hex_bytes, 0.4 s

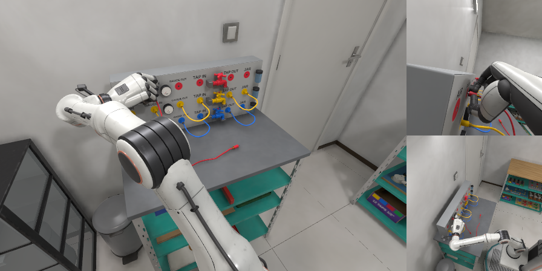R -204 356 724, 42 59 69, 69 -70 18, 0, tips 23 51 154, 26 78 157, 9 64 89, -14 62 79, -31 59 72. Base. Head -23 38. Camera 586, 0 62 78, 100 0 0

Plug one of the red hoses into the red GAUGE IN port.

8268038068087FD7D1FFF800800800800800800800800800800800800800800800800800800800800
